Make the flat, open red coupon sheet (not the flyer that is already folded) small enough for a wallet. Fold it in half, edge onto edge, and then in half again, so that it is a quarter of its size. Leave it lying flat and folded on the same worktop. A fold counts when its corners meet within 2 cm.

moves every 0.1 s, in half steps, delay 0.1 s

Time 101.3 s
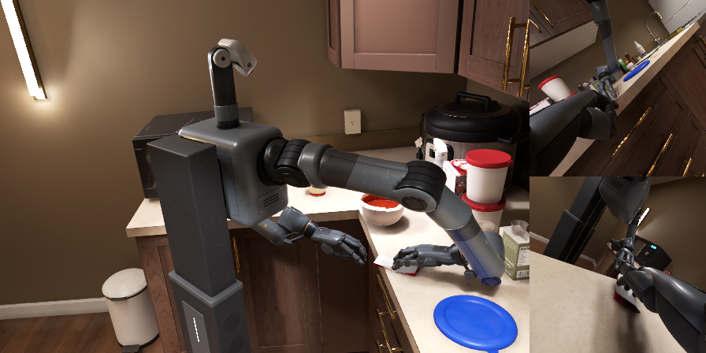C523 R593695499464592518425460553000t558603574i529606623m506610624r482606620e578601453 L548698524543587478422549540010t529419590i529392623m506393625r482396621e440662601

R492506510 L506522496
R495506502497494497500
hold
R498506499
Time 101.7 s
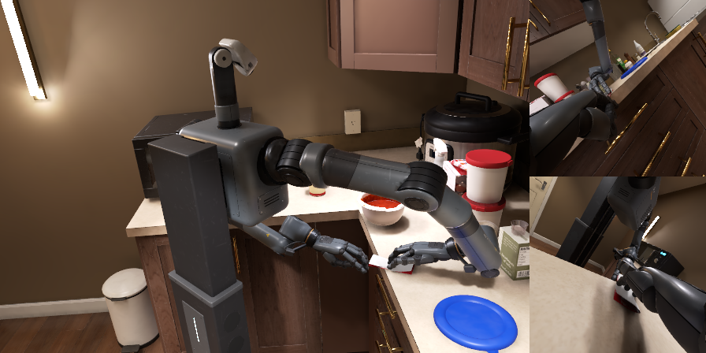C523 R591695502462592514419460544000t558603574i529606623m506610624r482606620e579603455 L549704523544587478423550540010t529419590i529392623m506393625r482396621e439664596

hold
hold
L513494494
L526486489
L529478488
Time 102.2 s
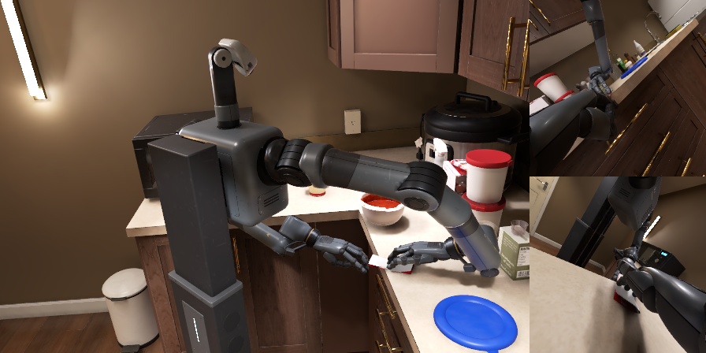C523 R591695502462592513419460543000t558603574i529606623m506610624r482606620e579603455 L550703522544587478423550540010t529419590i529392623m506393625r482396621e440664596

L523472490
L519470495501500503500
L518468498502500505500
L520472499504500506500
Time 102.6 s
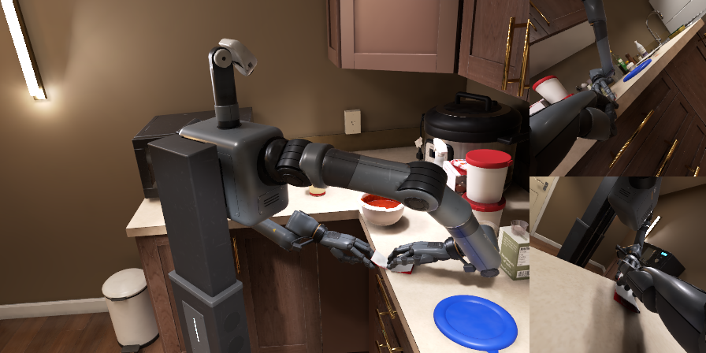C523 R591695502462592513419460543000t558603574i529606623m506610624r482606620e579603455 L555699520544587478423549540010t529419590i529392623m506393625r482396621e448663598

L522478498503500508500e550476520
L525484497503500508500e548478515
L525490497502500505500e541482505
L523498496502500505500e532488500
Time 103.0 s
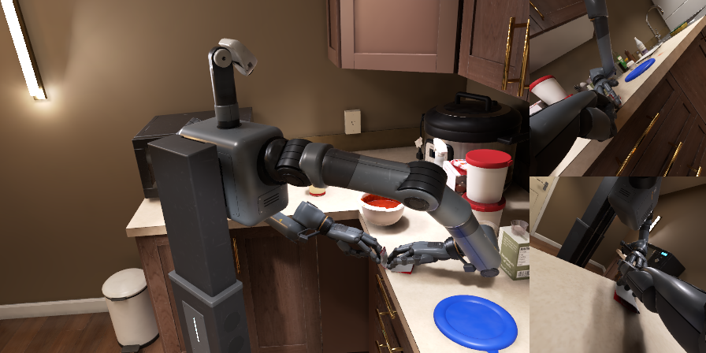C523 R591695502462592513419460543000t558603574i529606623m506610624r482606620e579603455 L560693520539590480420544542010t529419590i529393623m506393625r482396621e458658602

L520502497502498505500e525492497
hold
L506502502
hold
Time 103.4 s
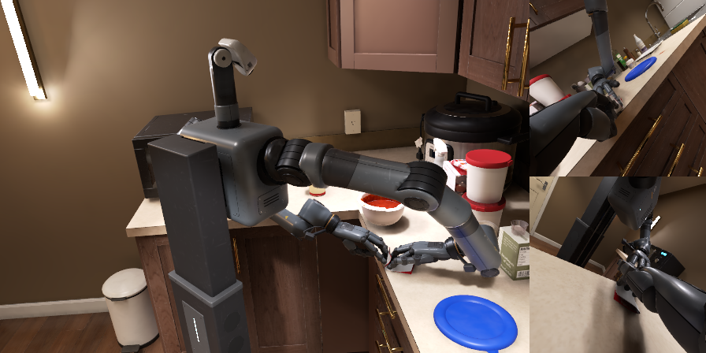C523 R592695502462592514419460544000t558603574i529606623m506610624r482606620e579603455 L563692519537591481419541542009t529419590i529393623m506395625r482396621e463656602

hold
R506508491498512499500 L484504509
R514508486498524499500 L470504516501502503500
R519504484497528497500 L482506523500512500500
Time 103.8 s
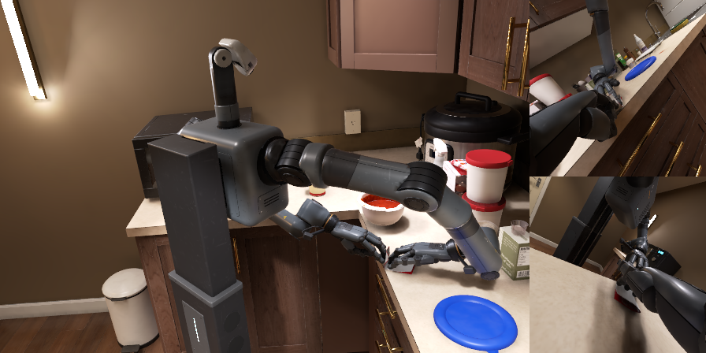C523 R592695501462591516423459549000t558603574i529607623m506611624r482607620e579603455 L561692520536591481419541542010t529419590i529393623m506394625r482396621e462656603

R517504485497526497500 L505506532500522500500
R512506492 L520508536499526502500
L526508532499524502500
L517504517500514500500
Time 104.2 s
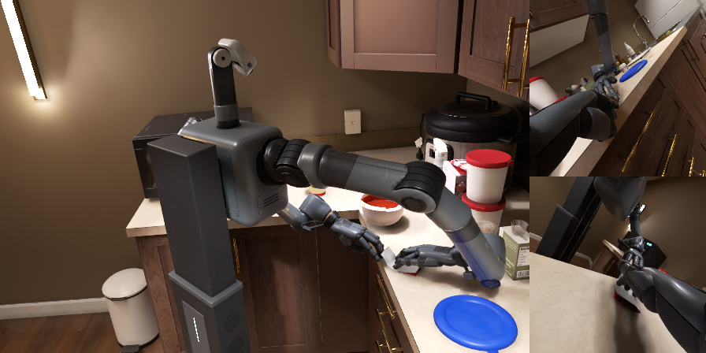C523 R595695499465591521430460559000t558603574i529606623m506611624r482606620e577601452 L561694526533591476427541555010t529419590i529393623m506393625r482396621e464648612

R501506498497502497500 L506500507500506500500
hold
hold
R501496498
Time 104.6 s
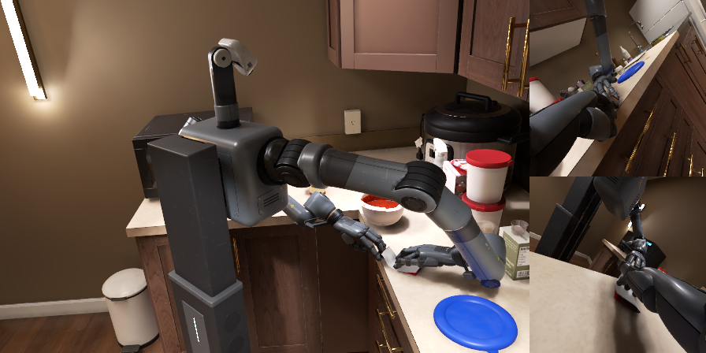C523 R595695499466592521430460559000t558603574i529607623m506611624r482606620e577601451 L563694528532591474430541558010t529419590i529393623m506393625r482396621e468643616

R501490498
R505490498498500499500
R509494495
R513498490
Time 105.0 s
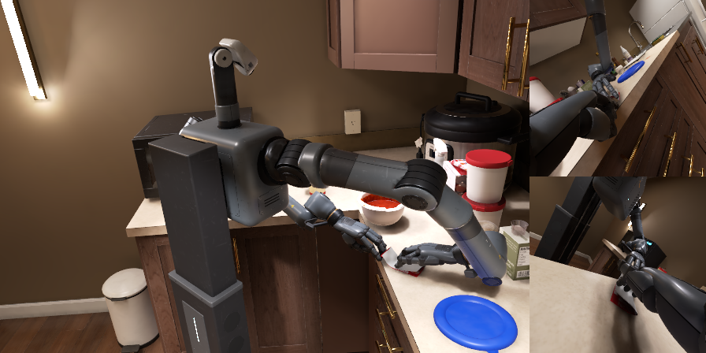C523 R596694498466592520430461560000t558603574i529605623m506607625r482605621e577600451 L563694528531591474430541558010t529419590i529393623m506393625r482396621e468643616

R513500488
R510504491e505500509
R506508496
R503510499
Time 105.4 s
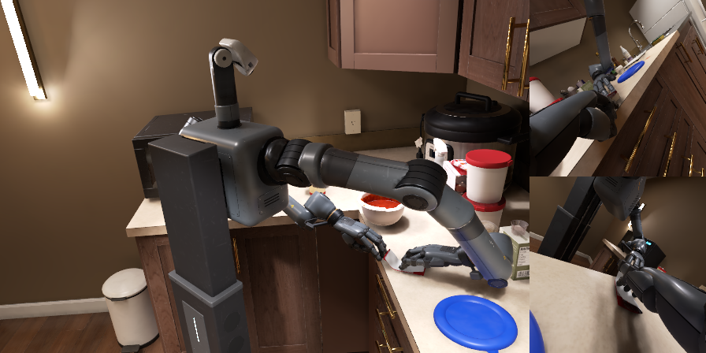C523 R598694496466592520430461560000t558603574i529605623m506607625r482605621e577600452 L563694528532591474430541558010t529419590i529393623m506393625r482396621e468643616

R498512499
hold
R498508499
hold
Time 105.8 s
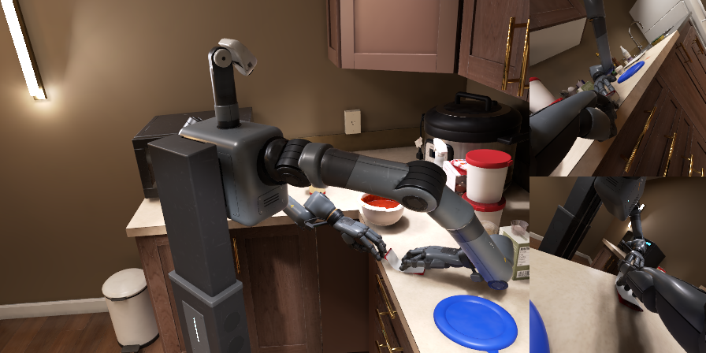C523 R599695496466592521430460560000t558603574i529606623m506610624r482605621e578602453 L563694528532591474430541558010t529419590i529393623m506393625r482396621e468643616

hold
R497508497496512499500 L503486499504500506500
R498508495496522499500 L504470500508500512500
R498506493496526499500 L507460498511500515500
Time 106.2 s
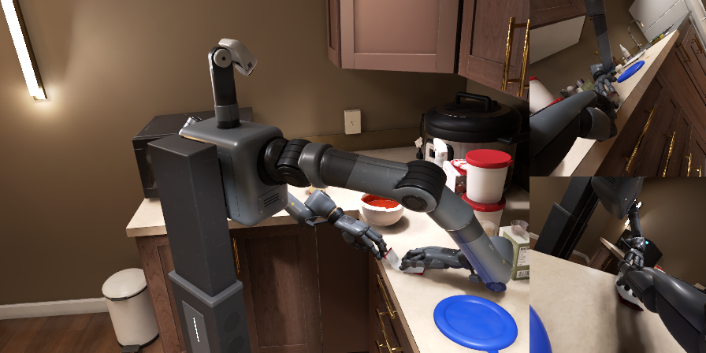C523 R598695496466592522432460562000t558603574i529606623m506610624r482606620e577601452 L563693528530592475429539558010t529419590i529393623m506393625r482396621e470641616

R500506494496524499500 L510460496514500519500
L514458493515500521500
R501506498499506497500 L514460493515500521500
L513466494515500521500
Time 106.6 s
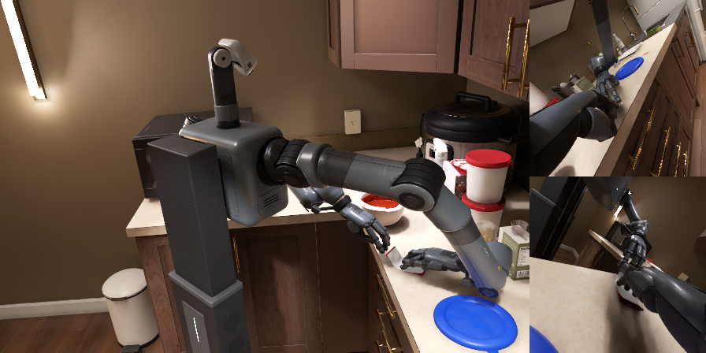C523 R598695495470592527442460571000t558603574i529606623m506611624r482606620e575598449 L564683527516598486424521562010t529419590i529393623m506393625r482396621e484624619

R500506500496500499500 L511474494513500516500
L508484497507500509500
hold
hold
